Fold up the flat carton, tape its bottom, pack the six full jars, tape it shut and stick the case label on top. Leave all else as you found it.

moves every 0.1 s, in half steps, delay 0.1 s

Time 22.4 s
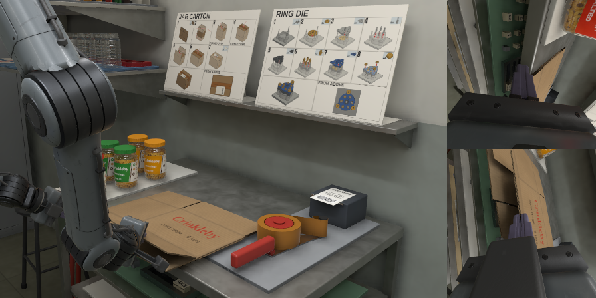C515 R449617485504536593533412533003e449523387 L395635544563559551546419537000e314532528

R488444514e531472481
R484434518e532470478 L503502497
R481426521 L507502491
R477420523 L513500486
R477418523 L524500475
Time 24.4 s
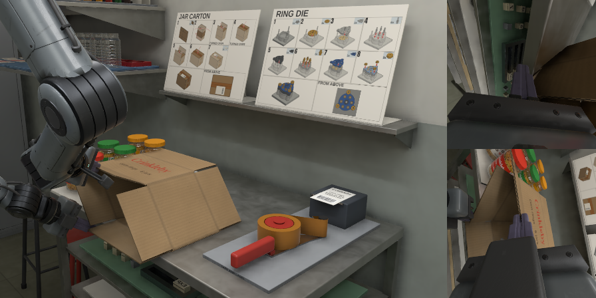C515 R413588521504536593533411533003e446527403 L410636529563559551546419537000e325536516

R471534525
R482526514
R501504497 L503498497
R521476483 L501498497
R533464469 L498496494
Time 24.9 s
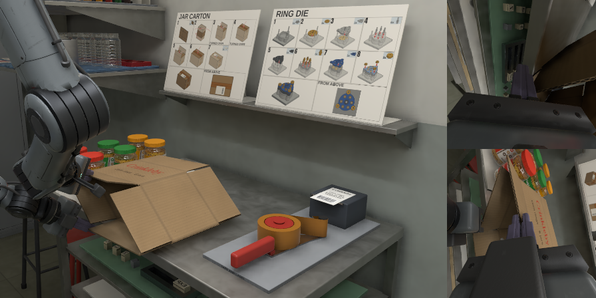C515 R409592525504535593532411532004e443529405 L409636530563559551546419537000e325536517

R536462461 L490494496
R537460458 L484494498e490498513
R541462459 L481494497
R550466453e546460455 L465486489
R557470446e546454450 L441478479
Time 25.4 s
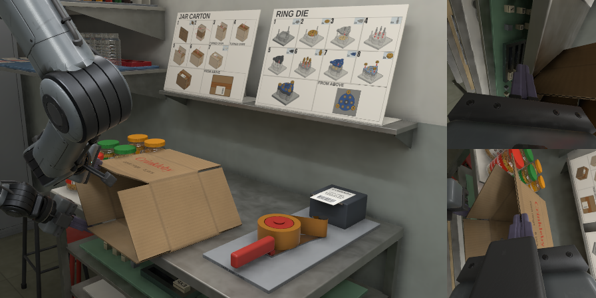C515 R420582514503536593534412533003e455520392 L406634528563559551546419537000e320535520

R557480444e537454450 L425474475
R553490450 L425474477
R531496472 L453482487
R512500493 L485494495
hold
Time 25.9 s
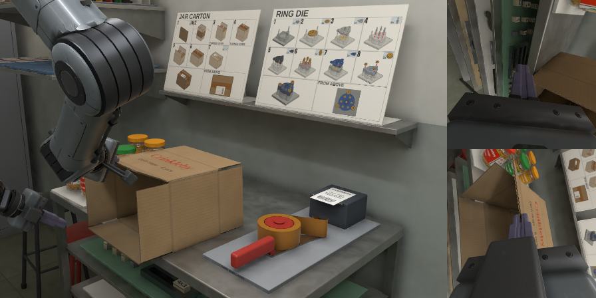C515 R431577502503535594534412532003e461512382 L390628523563559550546419537000e309533523

hold
L500500500
hold
R500482511498506501500
R502444530500518500500
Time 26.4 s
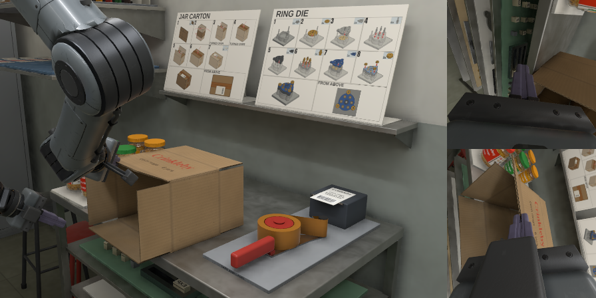C515 R432576503505536593535412532003e461512383 L390628523563559551546419537000e309533522

R507416547499524503500 L497486512504504505540
R516412554499524507500 L491462530513514514540
R528414556498524510500e507506538 L490446543519520520540
R533416553493524514500 L489444546519522520540
R540420548493524518500 L490444543519522520540
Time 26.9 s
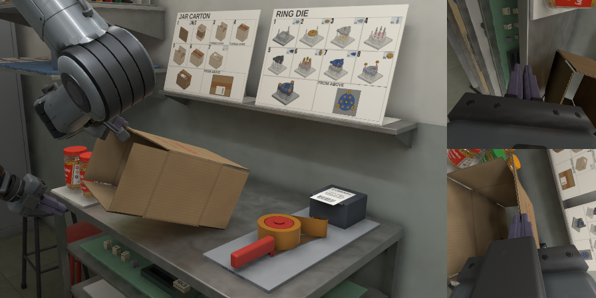C515 R436555515523540589547416526003e461514388 L388619530562561550558422523013e305529532

R544424547495524519500 L487442542519522520527
R546430543495524519500 L487442542519522520500
R545438540495524519500 L488444544519522520500e482454560
R542454532495526519500 L488444544519522520500e485452556
R537470526498526520500 L486444545519522520500
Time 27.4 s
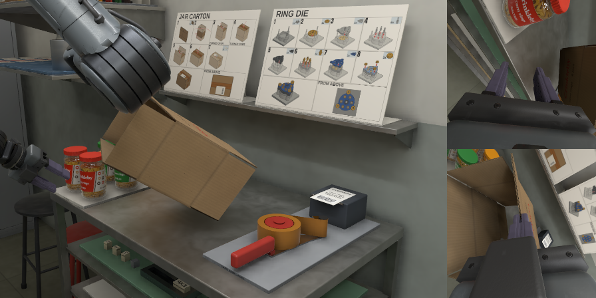C515 R448536527534552578568429518003e464514400 L384603542560564548575434495047e299517549

R535482520499526522500 L486444545519522520500
R537486517499526522500 L488444544519522520500
R539488514500526522500 L488442544519522520500
R540490512502526521500 L490442543519522520500
R540492507503526523500 L497442538519520518500
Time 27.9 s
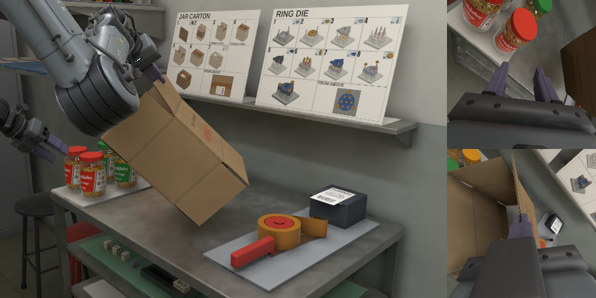C515 R458532532540562567584446500003e451524409 L381587554557567548582453467047e292502561

R540494503503526523500 L509442533518518516500
R539498499503526523500 L522440527516518517500
R540500496505528522500 L539436520513516516500
R536502493507528521500 L553436512512514512500
R537506489507526521500 L566436503511512511500e530490520
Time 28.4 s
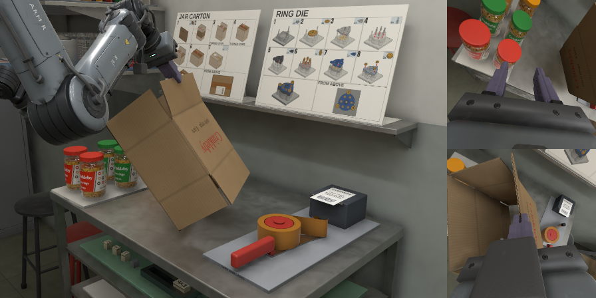C515 R470532532542570558591469473003e436531418 L388568562554568549580475446047e290490569

R535510485509526520500 L574434499509512511500
R532512484510526520500 L580432499509512511500
R527512482508524518500 L573438498508510510500
R519512483507520517500 L559450497508508508500
R515510485508518514500 L550458496507508506500
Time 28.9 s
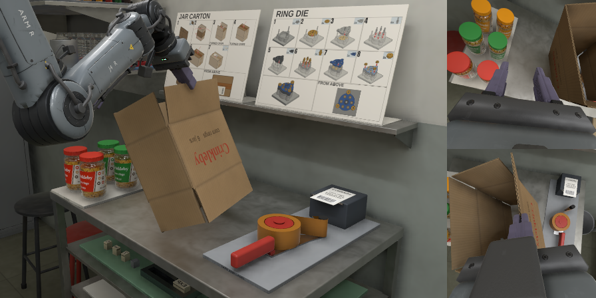C515 R478535527541574554586488450003e429533420 L408551561553569550576488436047e300491572

R516514482509516511500 L550460494505508507500
R516516480509518511500 L552460495506508508500
R515516479508520514500 L552460495508506508500
R514520477511520515500 L559460495507506506500
R513526473515522515500 L566462487507506506500
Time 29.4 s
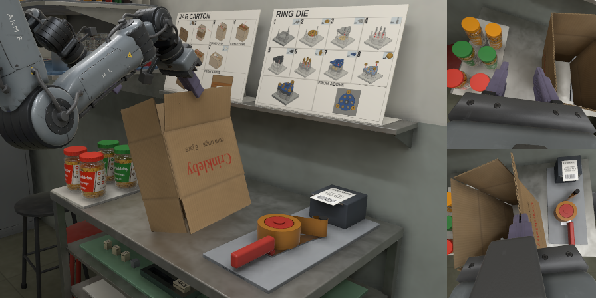C515 R483540522541574553576504435003e422535419 L423540560552569550572496431047e311515556

R509534475512520512500 L572472474504504505500
R504542490503510507500 L574480465503504503500
R500540500 L574492460
R498526501 L570502455
R500512500 L554504462
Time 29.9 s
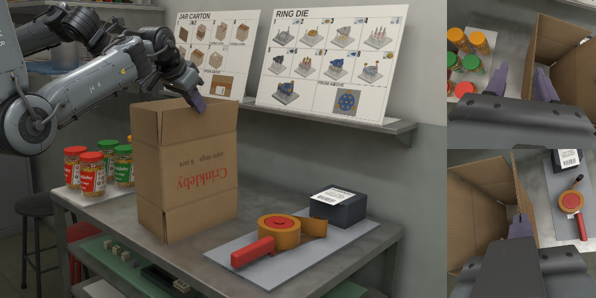C515 R484549519542573553569512429003e417536416 L441536551551569550570500429047e331521550

R500506500 L525502481
hold
hold
hold
L500532500500502500495
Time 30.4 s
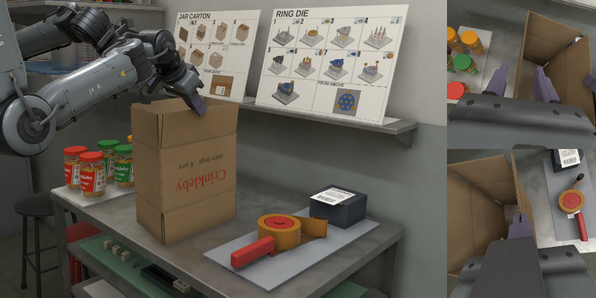C515 R484550519542573553569512429003e416537415 L446536547551569550570500429047e339519551

L499564498
R498500501 L497566503
L498554501
L498532501
hold
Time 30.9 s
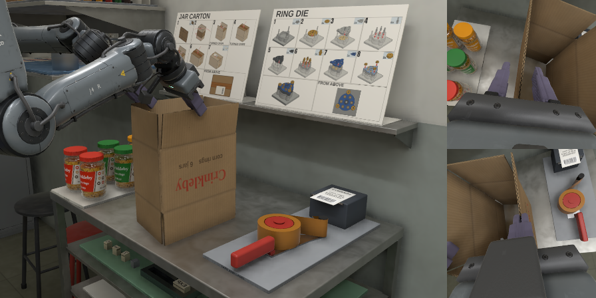C515 R484550519542574553570512429003e416537415 L446551547552569550570500428042e341507563

hold
L499500498500500500460
L499500498500500500460
L500500500501500502472
hold
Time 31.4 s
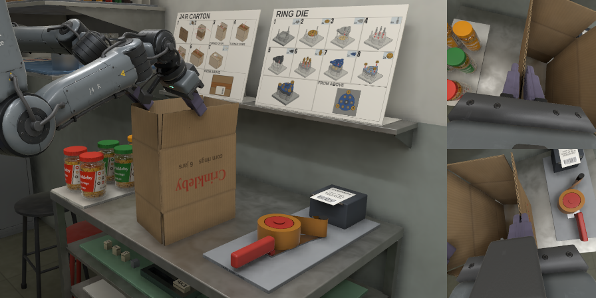C515 R484550519542574553569512429003e416537415 L446551547552569550570500428008e340508563

L500500500500500500500
hold
L497500499
L486500488
R501502497 L473500477
R500502496 L468500470
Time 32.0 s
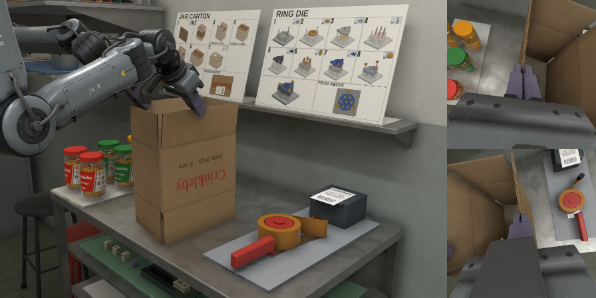C515 R484550519541574553570512429003e416537416 L445551546551569550570500428007e340508562

R498500496498500501526 L473500472500500500521
L484500483
hold
hold
hold
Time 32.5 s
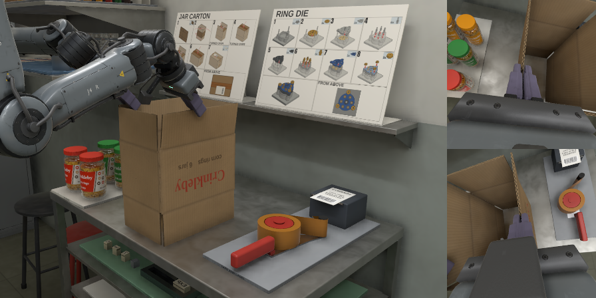C515 R484550518541574554570512430003e415537415 L439551541552569550570500428008e337509562

R502500499500500500500
hold
hold
R498492501500500500540 L499494498
R500460500500500500540 L488470488
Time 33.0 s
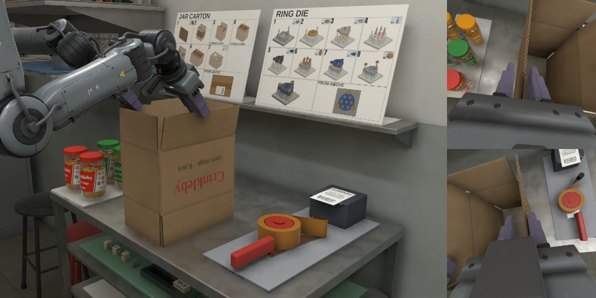C515 R484550518541574554570512430029e415537415 L439551541552569550570500428028e337509562

R500428500500500500540 L477450475500502500540
R500414500500500500537 L475464478500514500540
R501416502 L479484485500528500540
R501448502 L480492489501536497540
L480496484501536497527
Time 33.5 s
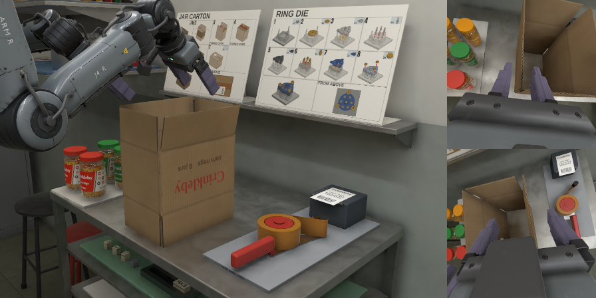C515 R484530518541573554570512430094e421535421 L434543536559569542559500419050e327510563

L479498485501536497500
R500502500 L478498483499536498500e471412560
L476498489500536500500
L475502482500538500500
L479498485501536497500
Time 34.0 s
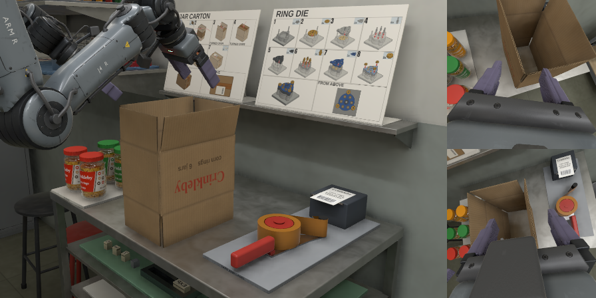C515 R484530518541574554570512430094e421535421 L427542532571568520527500404070e318490576

L479498487501534497500
R500500500 L487500490499520498500
hold
L500500500500502500500
hold
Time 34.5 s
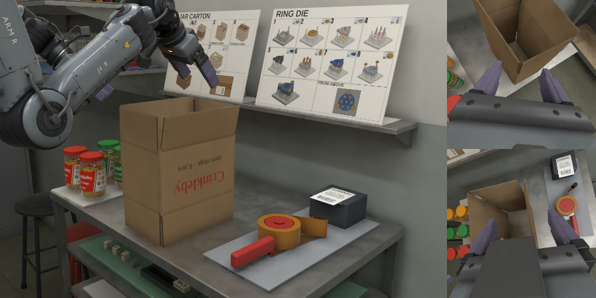C515 R484530518541574554570512430094e421535421 L424542529574567506508500400070e312486577

hold
hold
R500496506
R502486521504496494500
R504474542508492484500 L502500499
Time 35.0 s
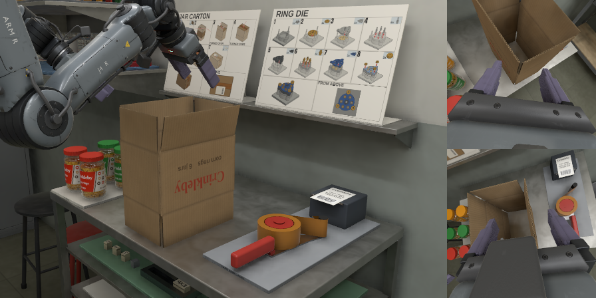C515 R484529519541573554570512430094e422535422 L424542529574567506507500400070e311486577

R502462562510488478500e549488503
R500450578515484474500e561482507
R491446593517476469500e568474508
R478448598518470466500e577468507
R469454597521466467500e584460504
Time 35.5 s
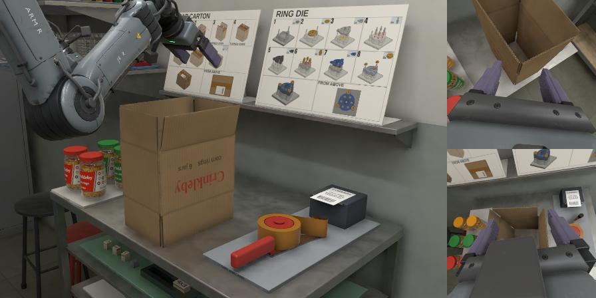C515 R483517540547554570583501444094e441528424 L424542529574567506507500400070e312486577

R464468591518462471500e588450502
R462490579513456475500e591440499
R467514560507454480500e593430494
R482538534498456486500e590422488
R501554508492460492500e582418483
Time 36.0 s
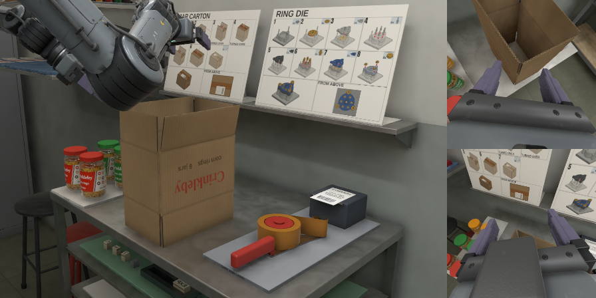C515 R475513560530535589595485474094e461515424 L424542529574567506507500400070e312486577

R522566484485464500500e573416478
R542572461479470507500e565416475
R560568442476478510500e555420470
R568558430475486513500e543426469
R570546425476494515500e533434471
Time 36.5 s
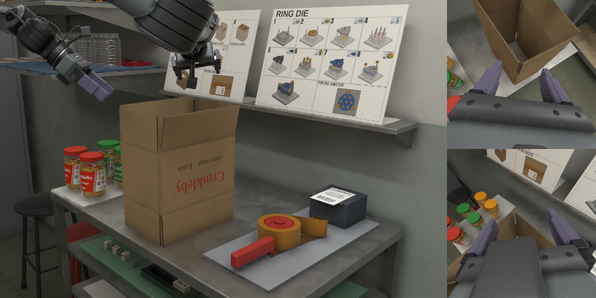C515 R482530554502548588599485506094e480493417 L424542529574567506507500400070e312486577

R566536429478498514500e524448475
R556526437481500512500e519454477
R543516452487500510500e513466484
R528508469492502506500e506480489
R512504486
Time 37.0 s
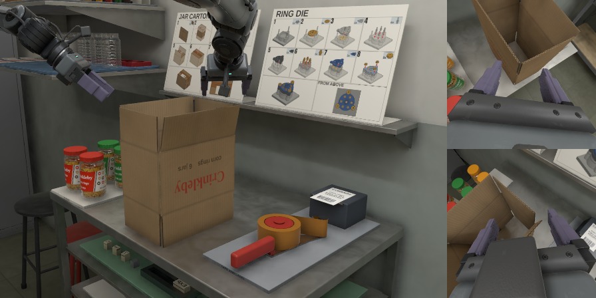C515 R499539536493563577599498510094e486479410 L424542529574567506507500400070e312486577

R501500497
hold
hold
B500499501
B500494506
B499485515
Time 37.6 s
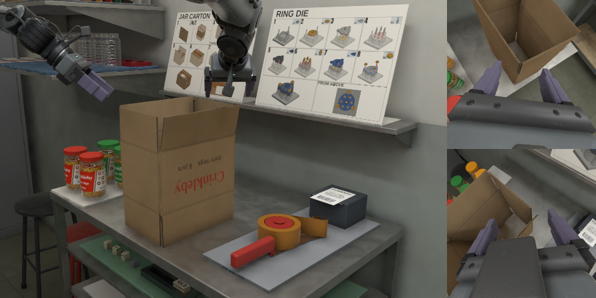C515 R500540535493564576600500510094e488478410 L424542529574567506508500400070e311486576

B498475525
B498465535
B498457544
B498450551
B497444557
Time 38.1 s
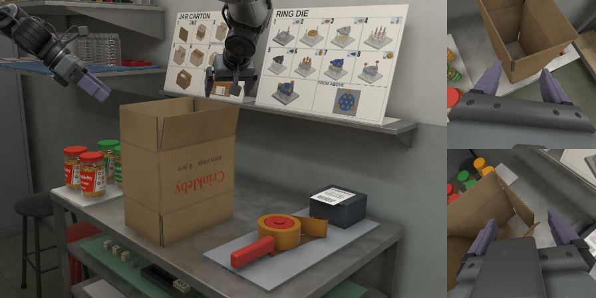C515 R500540538483564575598500522094e500478412 L424542523573567515520500402070e307486559

B497439562
B498436565
B498434567
B498434568
B498435566
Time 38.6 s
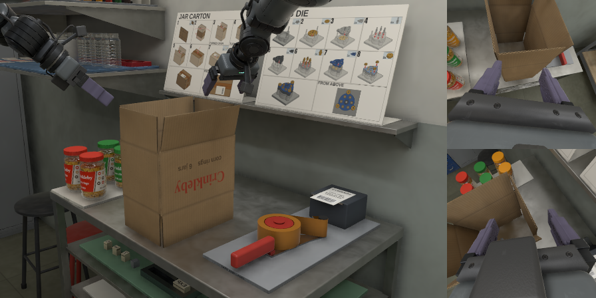C515 R496540545464564567588500548094e533478426 L428542510566567535546500411070e306486510

B498438563
L500500500 B498443559
B498449553
B498455545
B498463537
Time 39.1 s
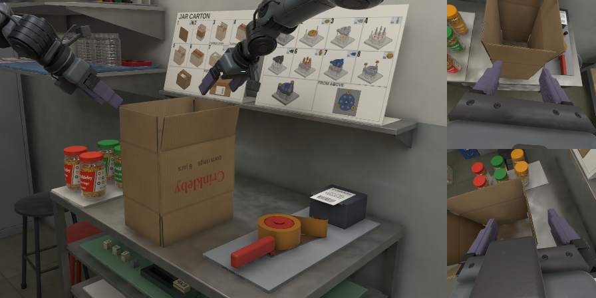C515 R493540550451564559576500564094e551478439 L433542502558567547563500422070e312486480

B499472529
B499482520
B499491509
hold
hold
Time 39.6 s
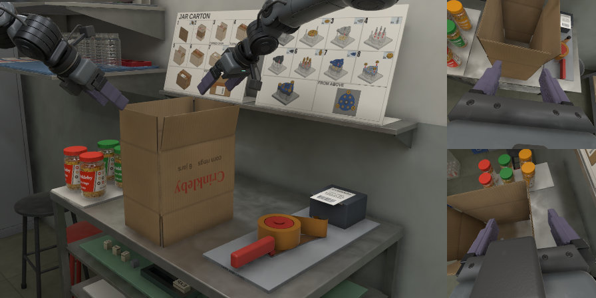C515 R491540552446564555571500570094e560478447 L436542499554567552569500428070e318486465

hold
hold
R508512499 L520522511500502500500
R514528498 L538544523500504500500
R508544492 L541548524
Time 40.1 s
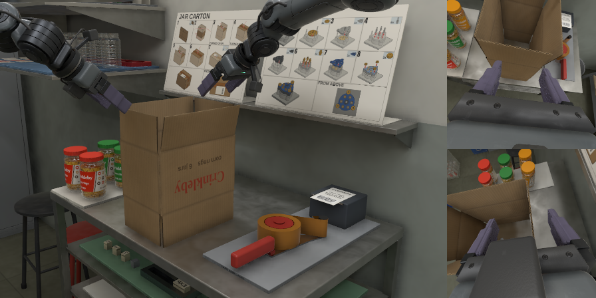C515 R493543551446564555571500570094e560479446 L440547502554567551568500427070e322489467

R490552487 L530540524
R481550482 L519530520
R487536484 L518520516
R487516486 L516510513
R486502487 L513504514
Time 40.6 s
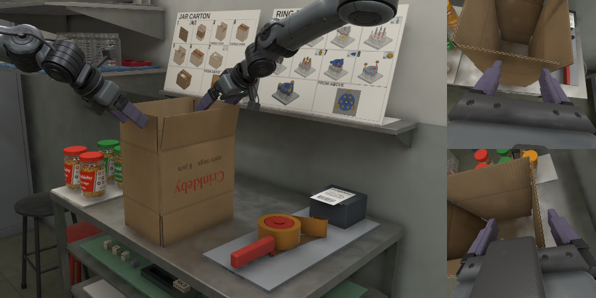C515 R490553547446564555571500570094e559485445 L446554507555567551568500427070e329494470

R486492487 L515500515
R484490483498500501500 L519502518
R480494478497498497500 L524504520
R475502476493498494500 L525506524
R473508477490500491500 L526510526
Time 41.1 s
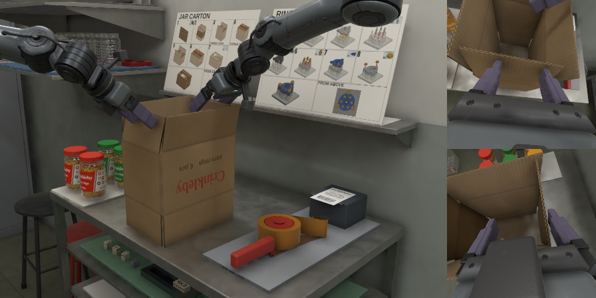C515 R486552543447566553571499570094e560485444 L451555511555567550568500426070e333496472

R471516473486500487500 L526516526
R474520474482498484500e479484533 L523520525
R478522479480498483500 L523522523
R484522483480500483500 L519524520
R486522482480500483500 L516526517
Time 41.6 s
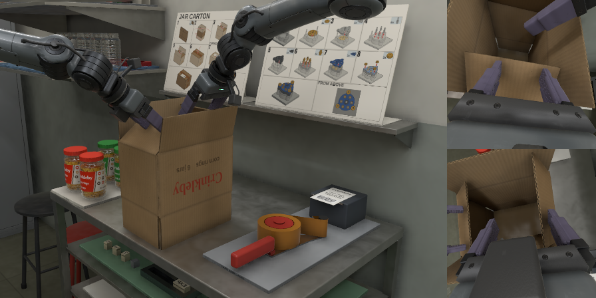C515 R479556538459581542571499570094e554481452 L458561517555567550567500426070e342499475

R487522484480498483500 L512530512
R487524486480498483500 L508532510
R487528484477500481500 L505528507
R487530484476500480500 L501522502
R491518489484500487500 L500518500
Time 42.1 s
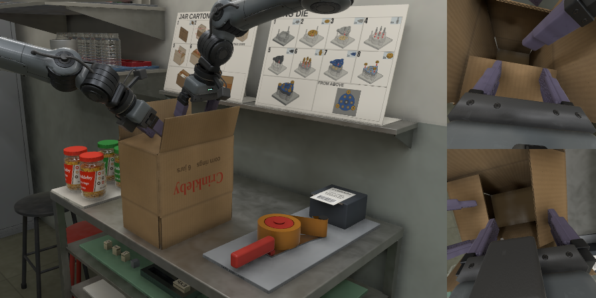C515 R476562534476594526571499571094e541479463 L460566520555566551568500427070e345501475

hold
hold
hold
R492516492486498497500
R487528486475498493500
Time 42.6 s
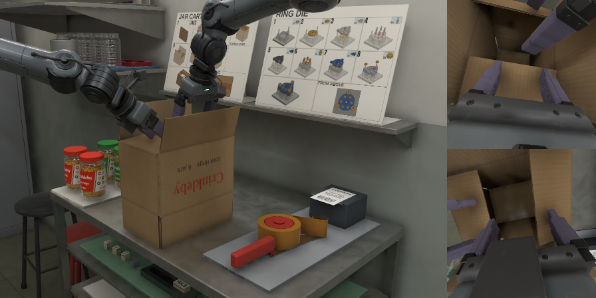C515 R476563534478595522571500571094e539478464 L460567520555566551568500427070e345502475

R486530488475496493500
R488528488478496494500
R484518483486498497500
R480508478
R488504481
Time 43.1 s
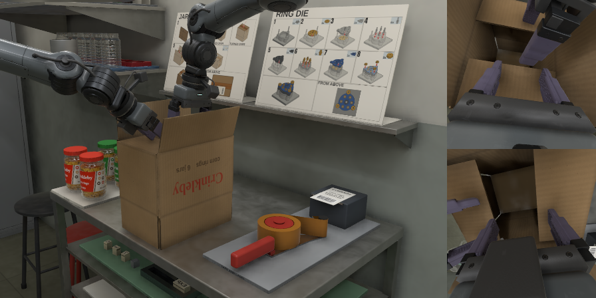C515 R472568530484598506569508572094e525479470 L460568520555566551568500427070e346502475

R494504492
hold
hold
R495504493 L503504501
R492506490500500500500 L506504504
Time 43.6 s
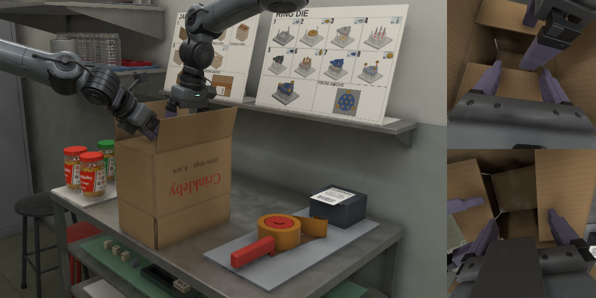C515 R472568529484598505570508571094e526479470 L460568520555566551568500427070e346502475

R492516490503500492500 L503504503
R495526493505500485500 L500500500
R496520495502500490500 L501482502
R498510496501500497500 L497462499
L472456475
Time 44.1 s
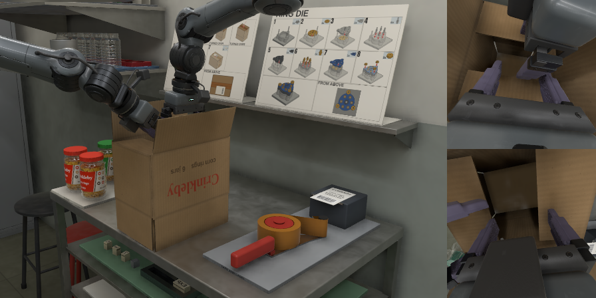C515 R470571528491599509570500572094e523480471 L461564521555567551568500427070e346501476

L444464450498502501460
L439464452498506501460
L446458470498512501460
L460450502499522503500
L469444528499530503460
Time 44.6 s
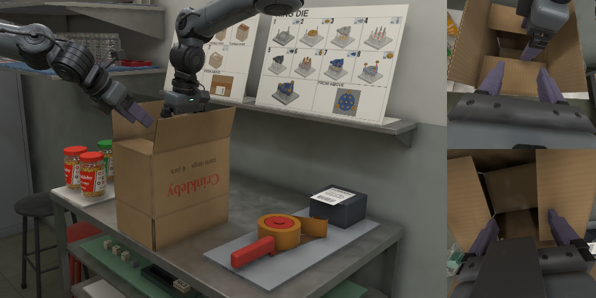C515 R470571528491599509570500572094e523480471 L447553512557568546562500422053e332494472

L473442539497534503460e477434518
L474446541495534504468
L478454546497534503500
L483466548498534505500
L490484554500536504500
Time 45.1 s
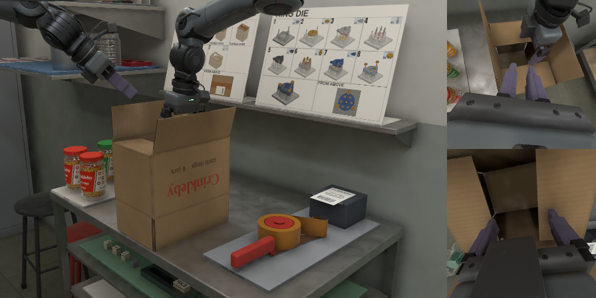C515 R470571528491599509570500572094e523480471 L440539524567570525535500406013e326479476

L497500560499536503500
L500508561499534503500
L502510562500534504500
L502512562500534504500
L502512562499534503500
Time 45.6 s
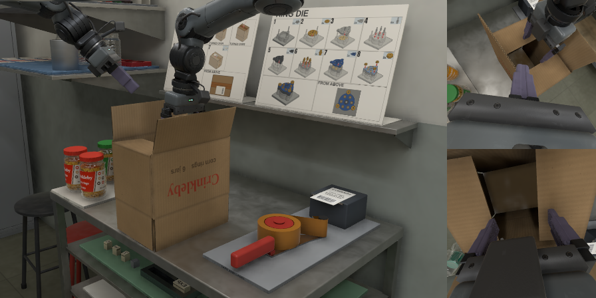C515 R470572528491599509570500572094e523480471 L440539541569573501501500400000e338473486

L502518556499532503500
L504528546502526504500
L512548523502516504500
L519564499501508502500
L524548479
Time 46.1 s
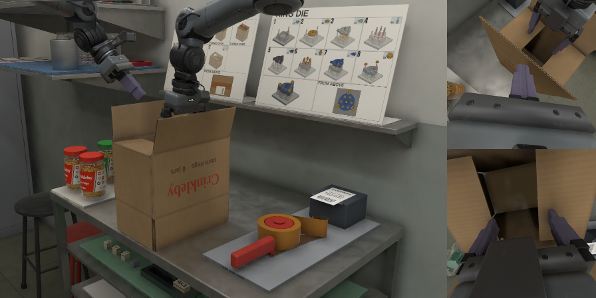C515 R470572528491599509570500572094e523480471 L443550551565574484477500403000e368470496

L527516471
L528504473
L530506472500500500500
L531510470
L533516469
